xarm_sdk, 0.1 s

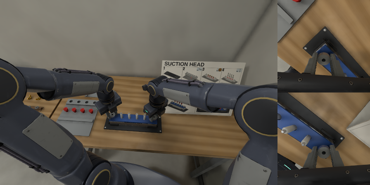R 391 77 68, 0 0 -100, 86 -52 0, 29. L 329 283 69, 1 -2 -100, 85 -52 1, 29. Base. Camera 46 29 632, 63 24 -74, 36 -93 0
right.set_servo_cartesian([391.2, 77.4, 68.3, -179.9, -0.3, 59.0])
right.set_gripper_position(224)
left.set_servo_cartesian([329.1, 283.3, 68.5, 179.3, 0.6, 58.7])
left.set_gripper_position(222)
base.move(0.0, 0.0, 0.0)

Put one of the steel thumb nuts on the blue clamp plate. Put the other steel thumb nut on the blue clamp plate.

right.set_servo_cartesian([390.8, 77.3, 68.4, -179.8, -0.3, 59.0])
right.set_gripper_position(5)
left.set_servo_cartesian([329.3, 282.9, 68.7, 179.2, 0.5, 58.6])
left.set_gripper_position(338)
